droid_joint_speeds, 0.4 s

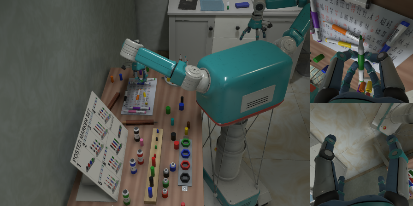R joints 137 91 -121 129 116 -78 -19, 342 -320 225, 0 0 -100, 31 95 0, 126, tips 0 -73 123, 72 0 123, 0 72 123, -72 0 123. L joints 103 66 -120 86 -56 76 59, 447 378 71, -34 -2 -94, 77 57 -28, 19, tips 0 16 123, 17 0 123, 0 -17 123, -16 0 122. Torso joints 349. Base. Camera -950 879 1259, 68 -28 -68, -41 -91 -4

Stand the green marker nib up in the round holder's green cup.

[0.00, 0.00, 0.00, 0.00, 0.00, 0.00, 0.00, 0.00, 0.000, 0.000, 0.000, 0.000, 0.000, 0.000, 0.000, 0.000, 0.000, 0.000, 0.000, 0.000, -0.04, -0.27, -0.05, -0.28, 0.51, 0.53, 0.66, 0.96, 0.000, 0.000, 0.000, 0.000, 0.000, 0.000, 0.000, 0.000, 0.000, 0.000, 0.000, 0.000, 0.000, 0.000, 0.000, 0.000]
